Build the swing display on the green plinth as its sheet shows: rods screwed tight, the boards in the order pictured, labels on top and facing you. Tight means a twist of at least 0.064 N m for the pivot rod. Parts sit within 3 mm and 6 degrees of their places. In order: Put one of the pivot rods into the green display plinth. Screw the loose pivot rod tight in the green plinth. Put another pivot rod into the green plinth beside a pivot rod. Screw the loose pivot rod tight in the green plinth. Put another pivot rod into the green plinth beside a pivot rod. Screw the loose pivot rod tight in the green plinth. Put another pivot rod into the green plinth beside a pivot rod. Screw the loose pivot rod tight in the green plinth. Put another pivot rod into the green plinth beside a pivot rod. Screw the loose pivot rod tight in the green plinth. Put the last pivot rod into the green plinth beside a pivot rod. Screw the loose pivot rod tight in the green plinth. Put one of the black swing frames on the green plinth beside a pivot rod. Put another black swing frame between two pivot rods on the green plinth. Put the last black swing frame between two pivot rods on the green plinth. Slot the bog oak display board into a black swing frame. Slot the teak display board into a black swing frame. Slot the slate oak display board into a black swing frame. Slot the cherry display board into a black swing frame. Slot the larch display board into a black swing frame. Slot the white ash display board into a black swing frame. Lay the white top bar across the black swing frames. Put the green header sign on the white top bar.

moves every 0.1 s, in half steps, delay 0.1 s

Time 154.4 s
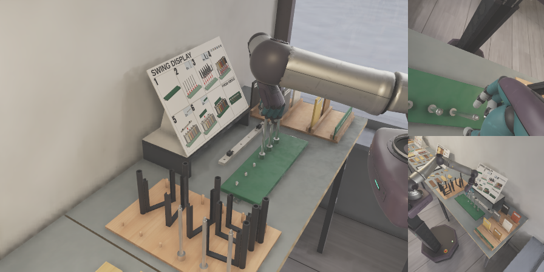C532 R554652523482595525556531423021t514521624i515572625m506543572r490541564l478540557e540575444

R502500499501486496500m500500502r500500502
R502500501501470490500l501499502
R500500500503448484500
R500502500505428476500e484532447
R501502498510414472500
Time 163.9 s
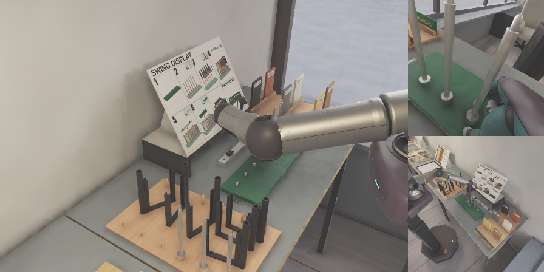C532 R554689522512592537595500468021t515522625i515572625m506544573r490539564l478539557e538614428

hold
Rm500500501r500501501l500500502
Rr500500501
R502490501
R503476503
R503448503
R501418502
R502390501e489446482
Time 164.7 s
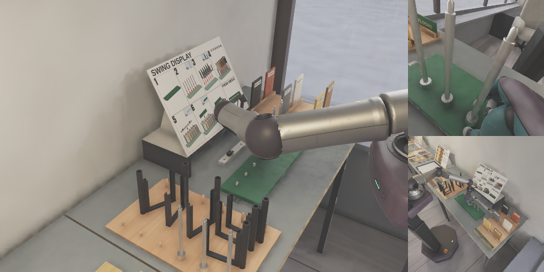C532 R554685523512592537595500469021t515522625i515572625m506544574r491540566l478539559e537610428

R501370498e489440482
R502360499
R501356498
R501356498
R499356496
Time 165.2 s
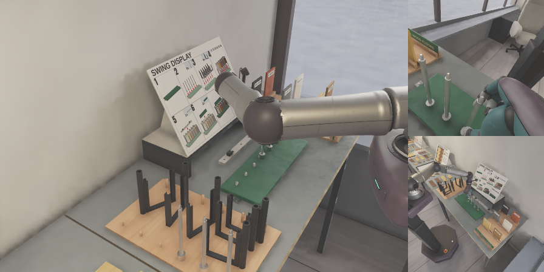C532 R553658522512592537595500469021t515522625i515572625m506544574r491540566l478539559e535595424

R488370476e500440471
R469394443t500502500
R454426417501496498500t500506500i499496500
R447452405498490499500
R454472415496480499500i500495500
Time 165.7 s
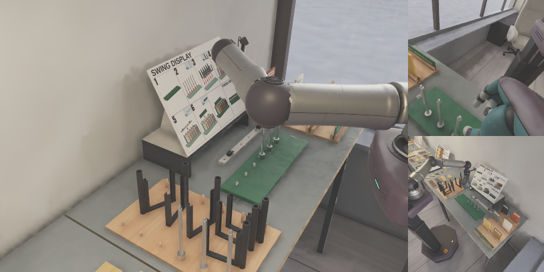C532 R548635513512592537595500470017t515525625i515570625m506544574r491540566l478539559e536585413

R466484433494468500500t501503499
R475490451492458500500t501510498i501490498m500500498r500501498l501500499e520488420
R481494459492454500500t500499500i500499500m500500501r499500500l501500501e520492427
R481494459492452500500m500500501
R479494458492452500500r500500501
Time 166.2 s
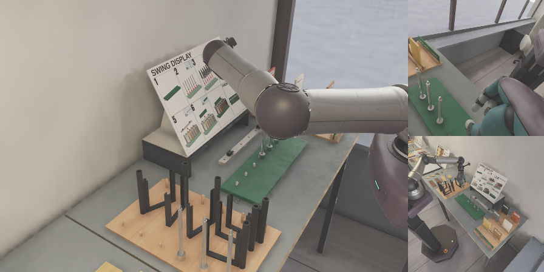C532 R541632500503594535600499494008t515531624i516564625m506543574r490540565l479539559e540582397

R478496456490450497500
R478496456490450497500
R476496453491450495500
R476496453491452495500
R475496451493452496500
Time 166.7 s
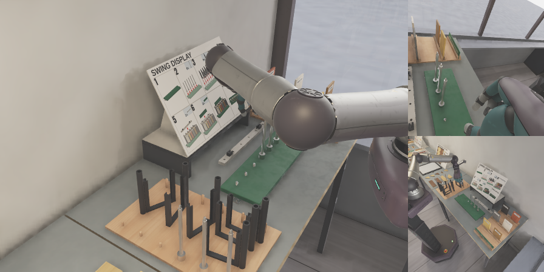C532 R535632491494596528596498529013t515527624i515566625m506544574r490540566l479539560e546577383

R472496448493452496500
R467496442493450496500e543482440
R463496435493450494500
R460496430493452494500
R459496427493452494500
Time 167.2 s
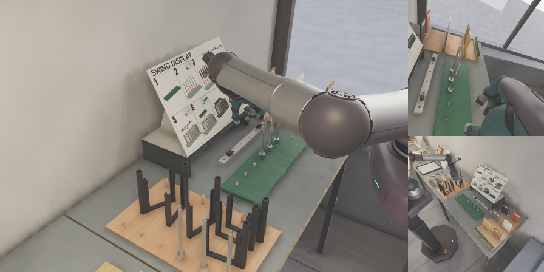C532 R528631479489597520580497560013t515527624i515566625m506544574r490540566l479539560e555572370

R459496427493452494500
R459498427493450494500
R457498427496450493500
R458498425496450493500e550484459
R457496427498450493500
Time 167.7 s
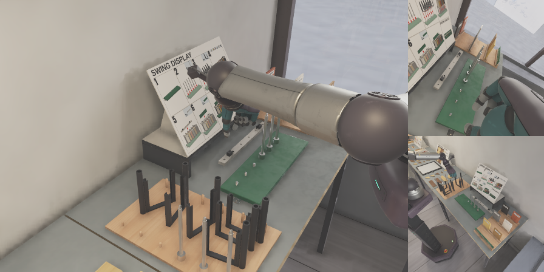C532 R519631463488599512554496584013t515527624i515566625m506544574r490540566l479539560e565567361

R457496429497452495500
R461496436497452495500
R467498444498450493500
R473498452498450493500
R475498457498450493500
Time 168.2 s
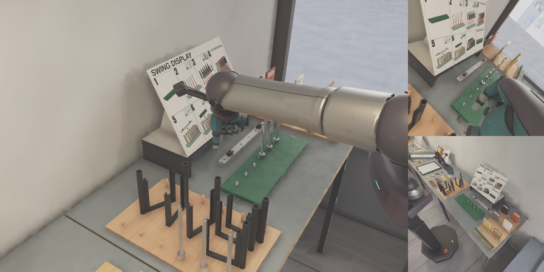C532 R510630449490599506522496597013t515527624i515566625m506544574r490540566l479539560e574562356

R475498459500450494500
R477498460500450494500
R477500460500450494500
R478498462500452494500
R478500462502452494500
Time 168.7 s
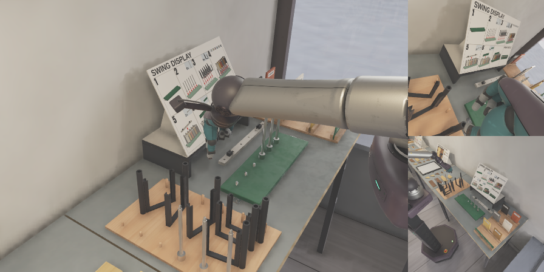C532 R505630440494600503486496599013t515527624i515566625m506544574r490540566l479539560e579554356

R479500465502452494500e521466506
R478502460504452495500e518466510
R476500455504452495500e517466511
R464506437504462495500e512488502
R450512414501476496500e505522483
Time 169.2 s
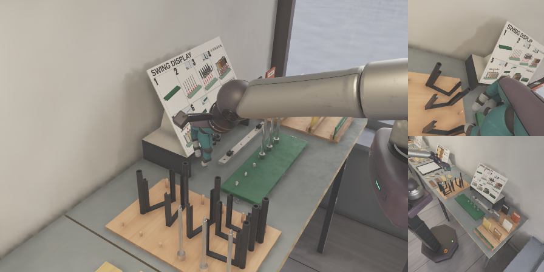C532 R500631432497600503454496589013t515527624i515566625m506544574r490540566l479539560e583547358

R444528402e499554468
R444544402
R459552427
R477550458
R494536486
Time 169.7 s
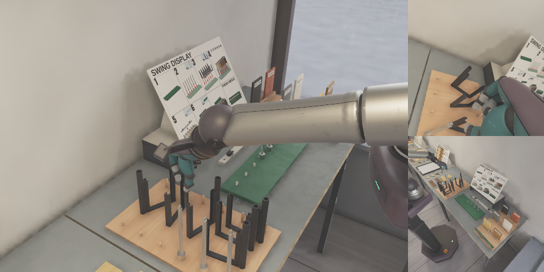C532 R489638414499600504448496585013t515527624i515566625m506544574r490540566l479539560e581558353

R501520498
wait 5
R503498503
hold
hold
R503498503
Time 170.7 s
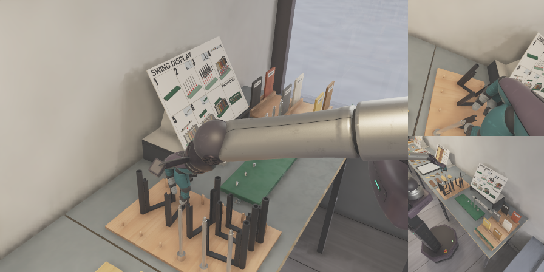C532 R489642413498600504448496585013t515527624i515566625m506544574r490540566l479539560e581560353

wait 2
R503500503
R504512501
R506526502499498502500
R506546502
R506558502
R506558502
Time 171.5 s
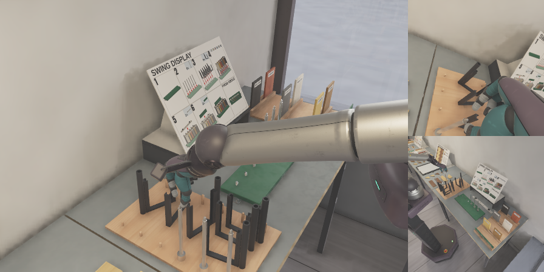C532 R489646413498600504447496585013t515527624i515566625m506544574r490540566l479539560e580562352

R504544501
R504526501
hold
hold
R501500502t500506500i500495500
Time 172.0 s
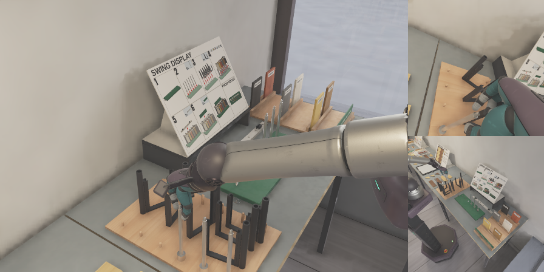C532 R489654413498600503447496585013t515527624i515566625m506544574r490540566l479539560e578565352

hold
Rt500505500i500495500
Rt500504500i500495500
Rt500504500i501495500
Rt500504500i501495500
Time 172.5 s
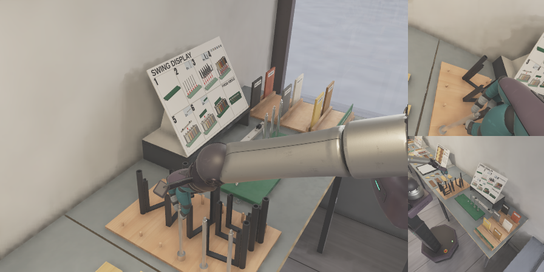C532 R489654413498600503447496585002t515534624i516559626m506544574r490540566l479539560e578565352

Rt500505500i501494500
Rt500505498i500495498m500500499l500500499
Rt501510496i501490496m500500497r500500497l500500497
Rt502515494i503486494
Rt502514495m500500497r500500497l501500497
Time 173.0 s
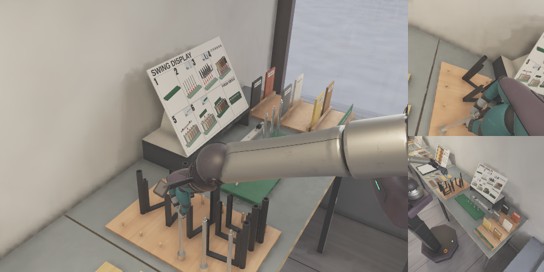C532 R489654413498600503447496585000t515536624i516556625m506544572r490540564l479539558e578565352

Rm500500497r500500497l501501498
Rm500500497r500500497l501501498
Rm500500497r500500497l500500498
hold
Rm500500497r500501497l500500498
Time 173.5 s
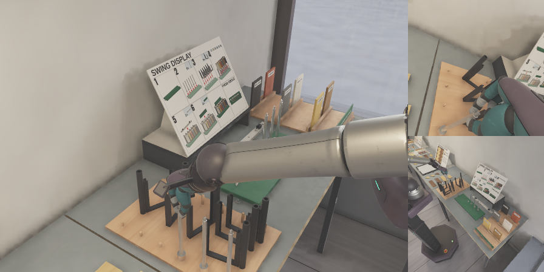C532 R489654413498600504447496585000t515537624i518556626m506544567r491540559l479540554e578565352

hold
R504492501m500500497l500501498
R504480501t503514496r499501499
R502454501
R502422501m500501498r499501499l500501499
R503394503e528450504
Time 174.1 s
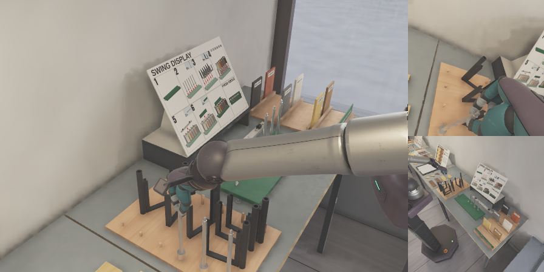C532 R489650413498600504447496585000t515537624i518556626m506544564r490542557l478541552e580562352

R507374506
R511366518
R520366531
R532378553
R544396576
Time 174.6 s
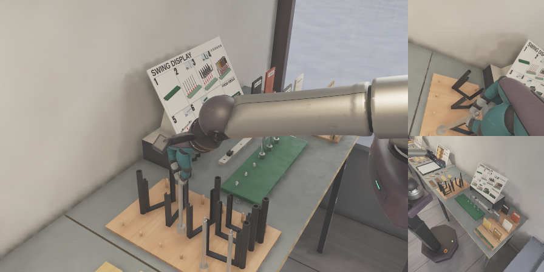C532 R491625416497600503447496585000t515537624i518556626m506545562r490542556l478542551e586548356

R549420588500494500500
R549444588500482500500
R543462580500470500500
R535474573499460498500t504514495r500501499e521404592
R527478569497454497500e519402612
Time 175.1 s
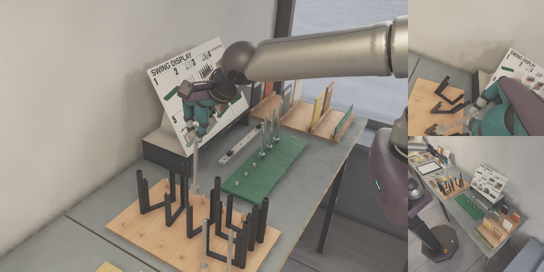C532 R500611432497600503438496579000t515537624i518556626m506545562r490542556l478542551e592530369

R524480572495452496500
R523480576495452496500
R525482578495452496500
R528486581497452495500
R531490584497454497500
